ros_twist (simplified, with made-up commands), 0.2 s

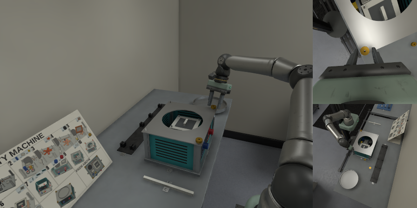R 341 -477 197, 11 29 -95, 95 -32 1, 42. Base. Camera 186 468 671, 41 -80 -44, -90 -44 -5

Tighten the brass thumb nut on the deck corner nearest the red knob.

twist: {linear: {x: 0.002, y: 0.007, z: -0.004}, angular: {x: -0.79, y: 0.10, z: 1.60}}
gripper: {position: 0.042}
cmd_vel: {linear: {x: 0.000, y: 0.000}, angular: {z: 0.00}}
